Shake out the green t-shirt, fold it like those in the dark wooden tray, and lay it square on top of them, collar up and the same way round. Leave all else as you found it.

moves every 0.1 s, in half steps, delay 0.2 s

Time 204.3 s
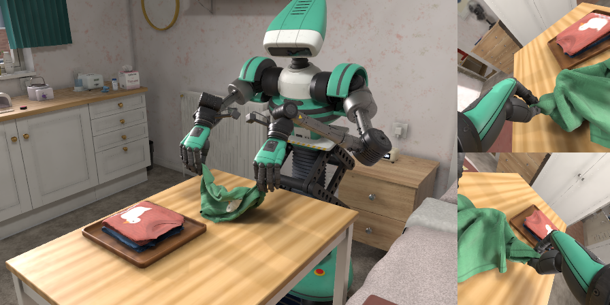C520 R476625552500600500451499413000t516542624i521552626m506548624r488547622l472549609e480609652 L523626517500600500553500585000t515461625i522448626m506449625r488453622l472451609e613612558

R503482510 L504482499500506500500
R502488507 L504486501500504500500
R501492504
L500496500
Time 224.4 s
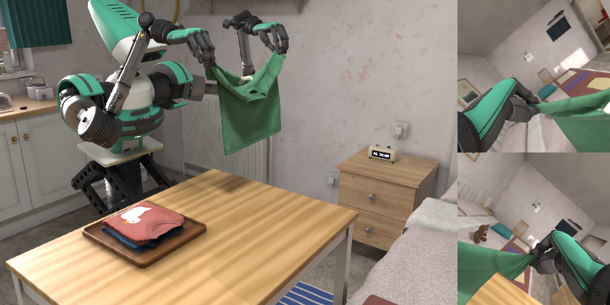C520 R488542540548582469569443456000t514542624i522550626m506546623r488547622l472549609e411583526 L545542605538582457446557561000t513459624i522449626m506447626r488453622l472451609e518590685

R512506460498502495500 L515510465497498497500
R514508454496502494500 L518514457495498496500
R519512447496502492500 L523518449494498494500
R522514440495504492500 L525520443494498494500
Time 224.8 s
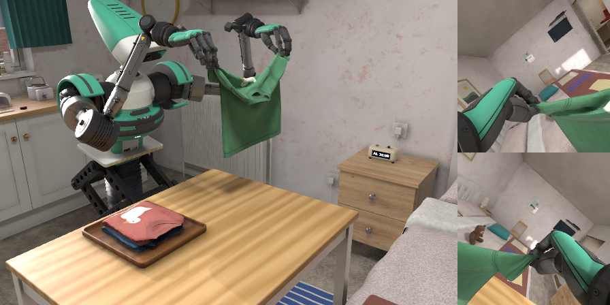C520 R491543533550580467567440456000t514542624i522550626m506546623r488547622l472549609e409585525 L547544599540580456446560560000t513460624i522449626m506447626r488453622l472451609e518591682

R523516438495504492500 L527522442494496494500
R523516438495502492500 L527524444491496495500
R524518441495502492500 L527526444492498493500
R524520441495504492500 L528526446492498493500
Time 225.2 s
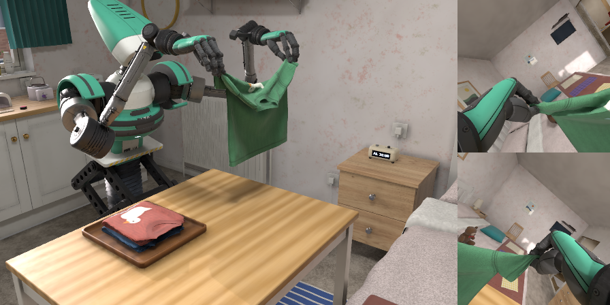C520 R495546521553577463563436457000t514542624i522550626m506546623r488547622l472549609e406590524 L552548588544577453448564556000t513459624i522449626m506447626r488453622l472451609e518594677

R525520443495504492500 L528524446494496494500
R525522443495502492500 L530526447494496494500
R525522443495502492500 L530528447492496493500
R525522443495502492500e490512498 L529530449492498493500
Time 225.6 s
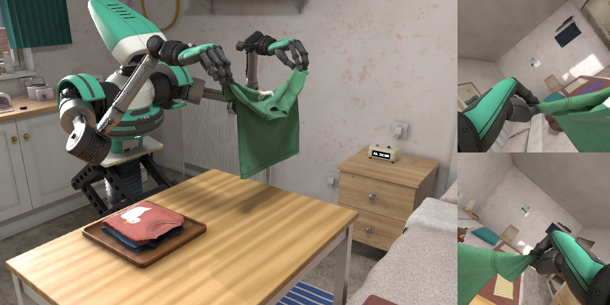C520 R500550509556572460559431458000t514542624i522550626m506546623r488547622l472549609e403594523 L558554576548572451450569552000t513459624i522449626m506447626r488453622l472451609e517598671

R528522446495502492500 L529528451493498495500
R527524448495504492500 L530528451493498495500
R527526448496504494500 L532530452494496494500
R527528448496502494500 L532534452494496494500
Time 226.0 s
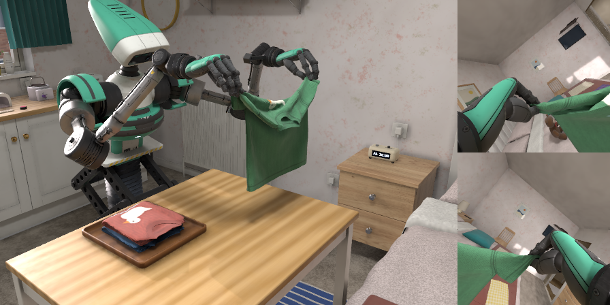C520 R506554497559568456555426460000t514542624i522550626m506546623r488547622l472549609e401597523 L564559565552568448452573548000t513459624i522449626m506447626r488453622l472451609e516602665

R527532448496502494500 L532534452494498494500
R527534450496502494500 L532536452495498496500
R529534451496502494500 L533536455495498496500
R528536453494502494500 L533536457494498494500i496525487
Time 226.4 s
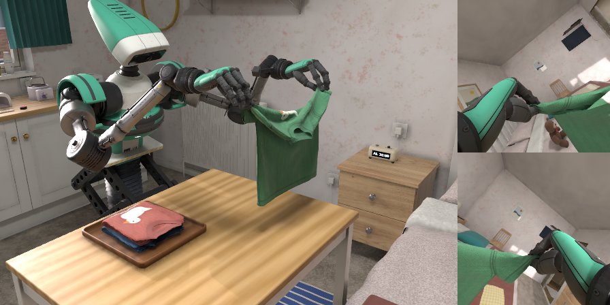C520 R512560486561564453551423461000t514542624i522550626m506546623r488547622l472549609e402600524 L571566555555564447454577545000t513459624i522450626m506447626r488453622l472451609e514605658

R526534456496502494500 L529536462494498494500
R522532463496502494500 L525532466495498496500
R517524470 L520526473497498497500
R515522476498500495500 L518520479497498497500
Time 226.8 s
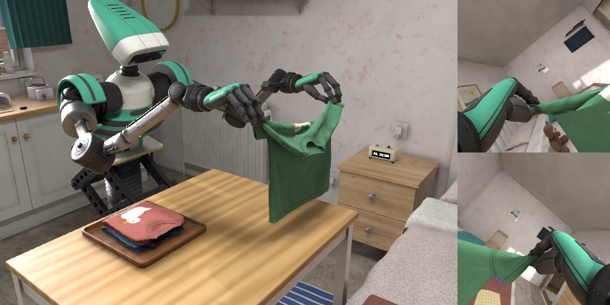C520 R518568476562560451548420463000t514542624i522550626m506546623r488547622l472549609e405602526 L578574546558560445457580541000t513459624i522450626m506447626r488453622l472451609e511607651

R511514481 L514514484
R509512488 L510510489
hold
R500500500
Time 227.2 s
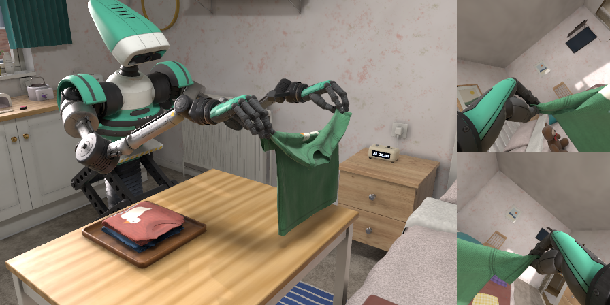C520 R521572470564558449545418464000t514542624i522550626m506546623r488547622l472549609e407602528 L582579541560558445458581540000t512459624i522450626m506447626r488453622l472451609e509607647

L499498502
hold
hold
hold
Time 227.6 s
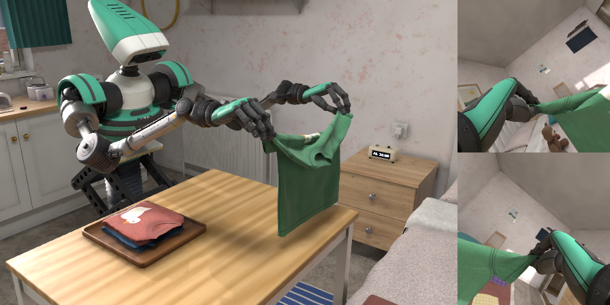C520 R522573469564558449545418464000t514542624i522550626m506546623r488547622l472549609e408602528 L582579540560558444458582539000t512459624i522450626m506447626r488453622l472451609e509607646

hold
hold
hold
hold
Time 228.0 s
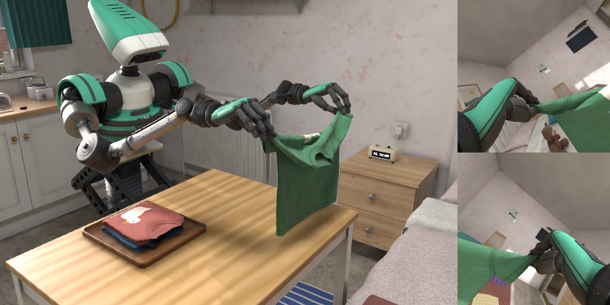C520 R522573469564558449545418464000t514542624i522550626m506546623r488547622l472549609e408602528 L582579540560558444458582539000t512459624i522450626m506447626r488453622l472451609e509607646

hold
hold
hold
hold
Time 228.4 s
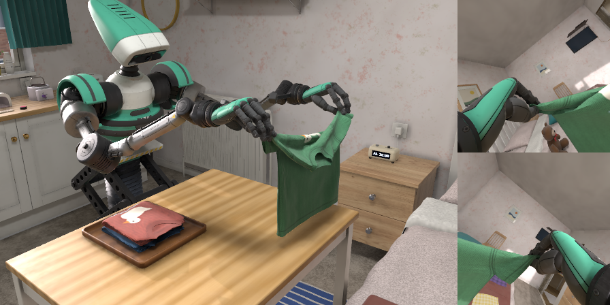C520 R522573469564558449545418464000t514542624i522550626m506546623r488547622l472549609e408602528 L582579540560558445458582539000t512459624i522450626m506447626r488453622l472451609e509607646

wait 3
R497504501 L497504503
R492510504 L494510504
R489516507 L491516507e501510515
R486522510501500503500 L486520510502500501500e501514520
